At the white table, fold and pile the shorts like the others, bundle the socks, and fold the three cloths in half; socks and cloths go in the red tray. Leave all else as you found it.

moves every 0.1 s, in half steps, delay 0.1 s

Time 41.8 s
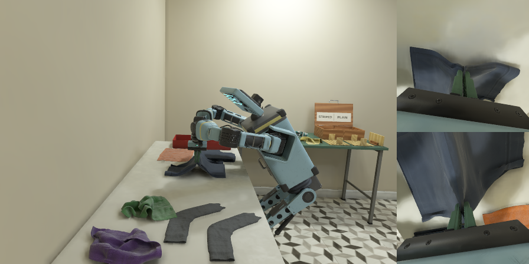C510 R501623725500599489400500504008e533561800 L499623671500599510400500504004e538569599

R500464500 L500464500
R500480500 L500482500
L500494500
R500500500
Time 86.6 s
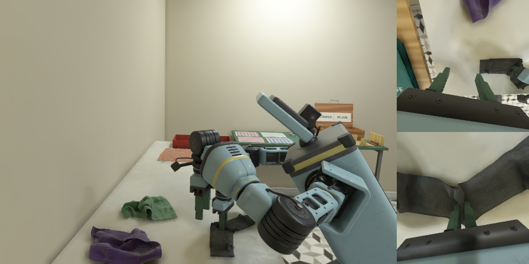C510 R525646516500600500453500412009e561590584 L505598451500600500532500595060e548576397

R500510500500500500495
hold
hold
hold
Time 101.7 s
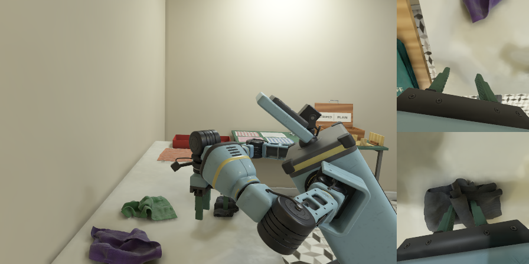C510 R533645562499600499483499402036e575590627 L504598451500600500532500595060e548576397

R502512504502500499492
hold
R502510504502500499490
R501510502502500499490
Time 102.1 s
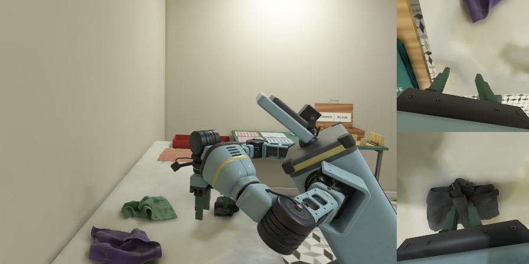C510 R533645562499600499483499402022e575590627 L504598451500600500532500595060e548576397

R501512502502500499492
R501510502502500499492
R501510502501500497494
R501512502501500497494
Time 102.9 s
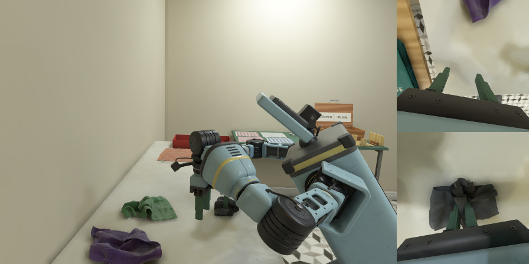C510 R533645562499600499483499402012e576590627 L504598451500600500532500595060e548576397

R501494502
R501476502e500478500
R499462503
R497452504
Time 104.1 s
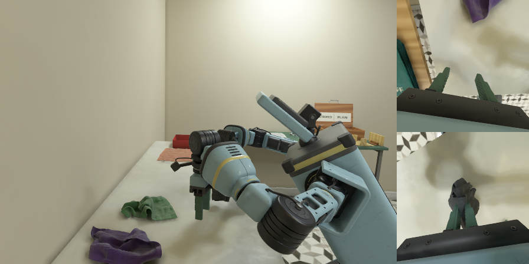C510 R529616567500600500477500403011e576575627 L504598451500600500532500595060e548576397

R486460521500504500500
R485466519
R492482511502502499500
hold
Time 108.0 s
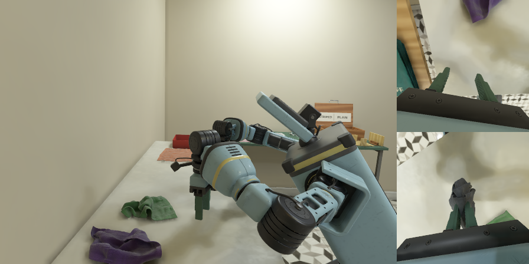C510 R527608572500600500474500403011e577571627 L504598451500600500532500595060e548576397

R473494525496522505500
R473494525496524506500
R471492526496524506500
R467490528495526507500
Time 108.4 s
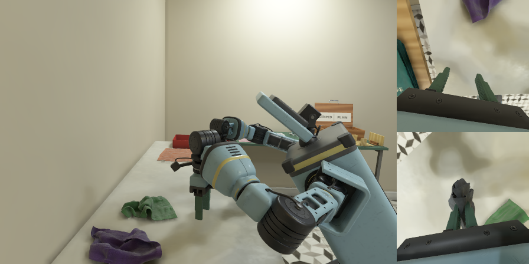C510 R521607577496600497460496408011e578571628 L504598451500600500532500595060e548576397

R465490532496528509500
R462490535496530509500
R460490536495534507500e506490504
R458490537493534508500
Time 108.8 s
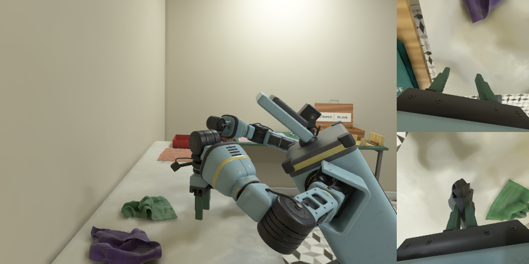C510 R514605584490599495442490419011e579571630 L504598451500600500532500595060e548576397

R455488539494536510500
R454486542494536510500 L500498500
R454488542494538510500
R454488542494538510500
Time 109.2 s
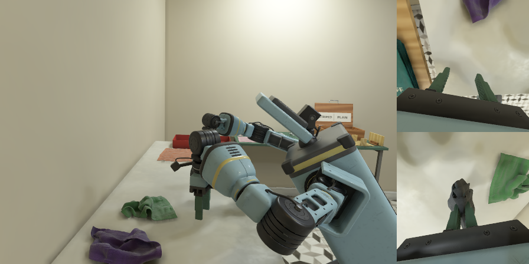C510 R504602592482598494424482438011e580569630 L504598451500600500532500595060e548577397

R456488541494536510500
R458490540494534510500
R459490539494534510500
R460490536494532510500
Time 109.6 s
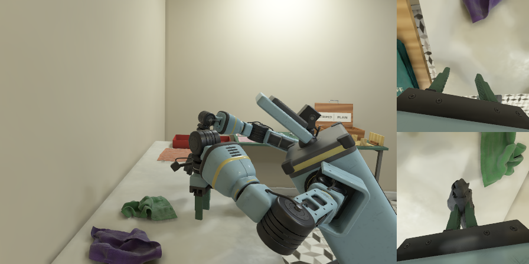C510 R494600601474596495412474461011e579569628 L504598451500600500532500595060e548577397

R463490533496530509500
R467490533496528506500
R470490529496524506500
R472490528495524507500
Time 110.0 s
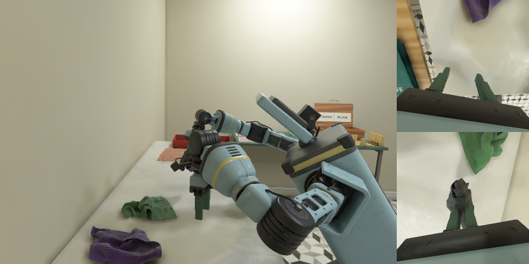C510 R486597609467594497407467483011e577568625 L504598451500600500532500595060e548577397

R473492525496522506500
R475494522496520506500
R487496514497512504500
R496498505
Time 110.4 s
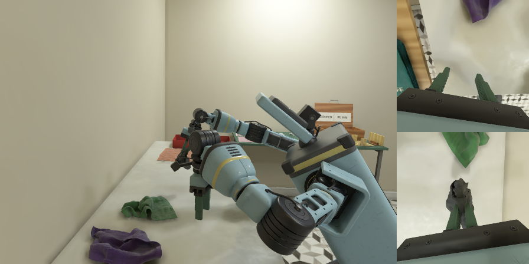C510 R481596615463593500407463499011e574567621 L504598451500600500532500595060e548577397

R498498501500502500500
R500500500
hold
hold
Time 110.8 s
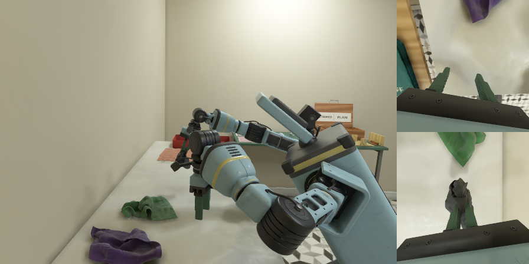C510 R480595615463593500407463501011e574567620 L504598451500600500532500595060e548577397

hold
hold
B500499500
B501498500
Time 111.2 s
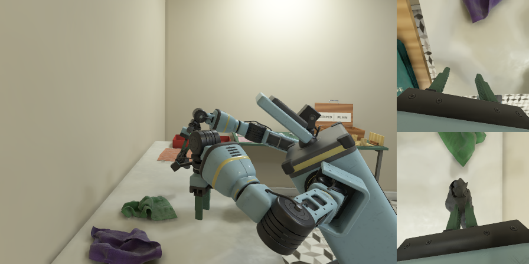C510 R480596615463593500407463501011e574567620 L504598451500600500532500595060e548577397

B502497500
B502495500
B503493500
B504492500
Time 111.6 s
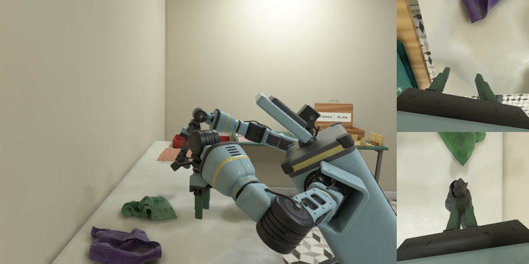C510 R480596617463593500407463501011e574567622 L504598453500600500532500595060e548577399

B505491500
B505489500
B505487500
B506486500
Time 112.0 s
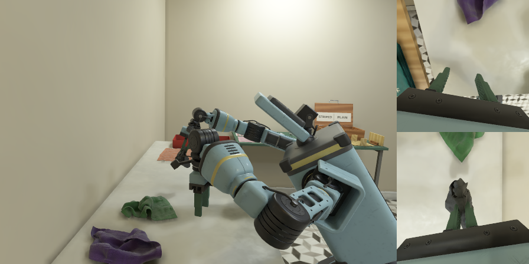C510 R479596621463593500407463501011e574567626 L504598457500600500532500595060e547577403

B507484499
B508483499
B509482500
B509481500
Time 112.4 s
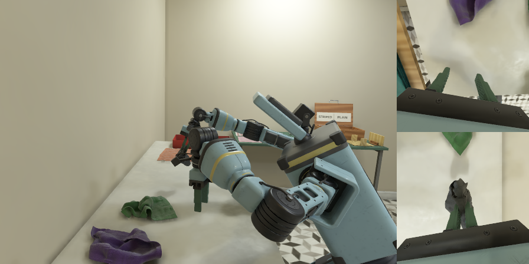C510 R479596629463593501407463501011e573567634 L503598465500600500532500595060e547577411

B509479500
B510477500
B511476500
B512475500
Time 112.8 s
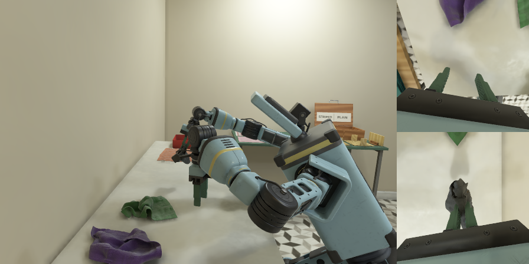C510 R479595639463593501407463501011e573567644 L503598475500600500532500595060e546577421

B512474499
B512473499
B513472500
B514471500
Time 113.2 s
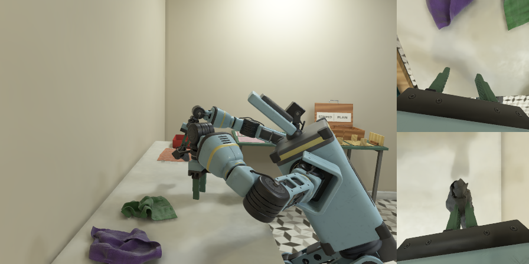C510 R478596652463593501407463501011e572567656 L502598487500600500532500595060e545577434

B514469500
B514468500
B515467500
B515467499
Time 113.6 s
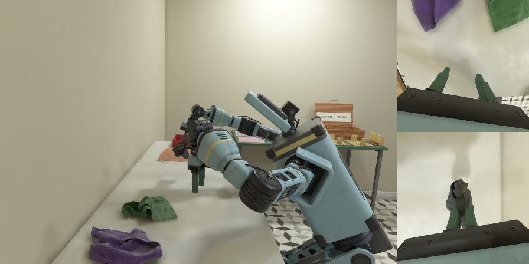C510 R477596666463593501407463501011e571567671 L501598502500600500532500595060e544577448

B516466499
B516465499
B517464500
B517463500
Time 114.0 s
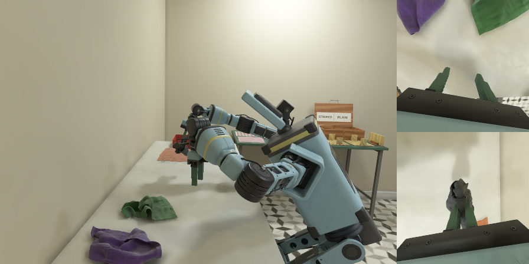C510 R476596683463593501407463502011e571567687 L500598519500600500533500595060e543577465

B517463500
B517462499
B518461499
B518461500
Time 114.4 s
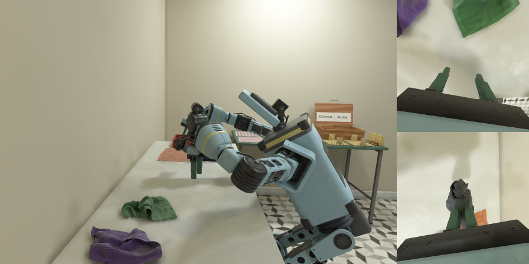C510 R476595701463593501407463502011e570567706 L499598537500600500533500594060e542577483

B518461500
B518461500
B518460499
B518459499
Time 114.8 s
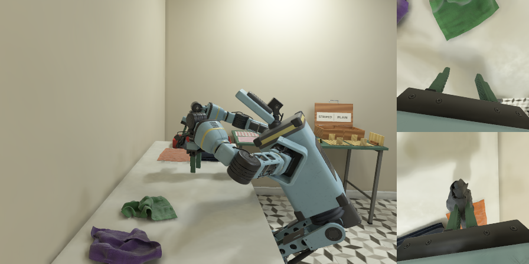C510 R475596720463593501407463502011e569567724 L498598556500600500533500594060e541577502

B519459499
B519459500
B519459500
B518460500
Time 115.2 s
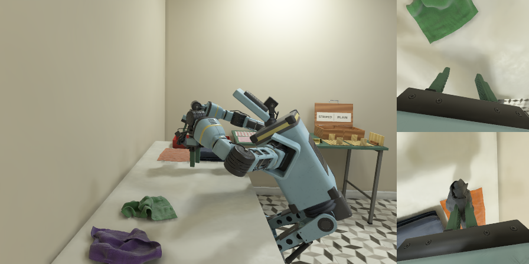C510 R474595740463593501407463502011e568567745 L496598576500600500533500594060e539577522

B519459499
B519459499
B519459500
B518460500
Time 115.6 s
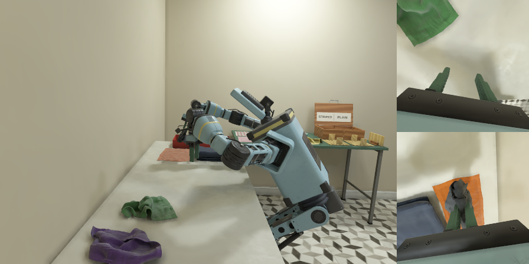C510 R473595760463593501407463502011e567567764 L495598596500600500533500594060e538577542

B518460500
B518460499
B518460499
B518460499
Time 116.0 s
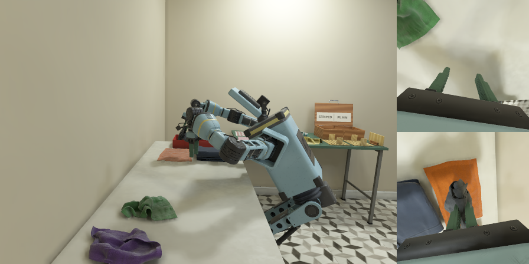C510 R472595780463593501407463502011e566567784 L494598616500600500533500594060e537577561

B518462500
B518462500
B517462500
B517463500
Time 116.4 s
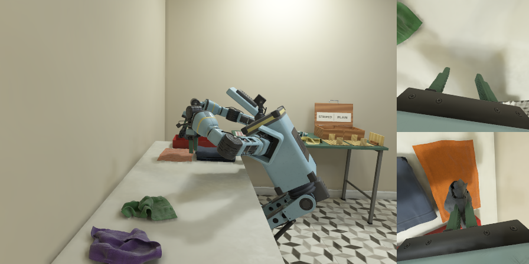C510 R471595799463593501407463502011e565567803 L493598635500600500533500594060e536577580

B517464499
B516465499
B516465500
B515466500
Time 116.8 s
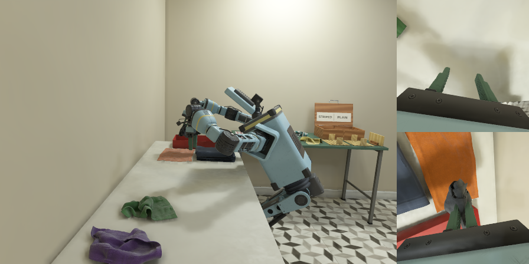C510 R470596817463593501407463503011e564567820 L492598652500600500534500594060e535577598

B515467499
B515468499
B514469500
B514470500
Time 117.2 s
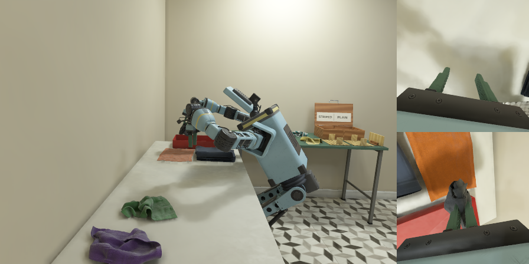C510 R470595833463593501407463503011e564567836 L491598669500600500534500594060e534577614

B513471500
B513472500
B512473500
B512475499
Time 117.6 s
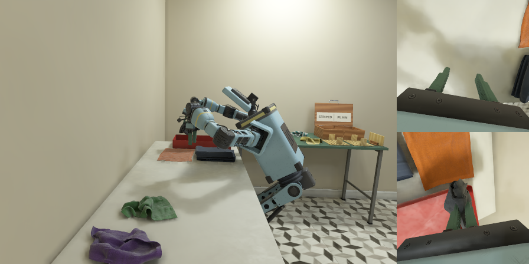C510 R469596847463593501407463503011e563567851 L491598683500600500534500594060e533577628

B511476499
B510477500
B510478500
B510480500
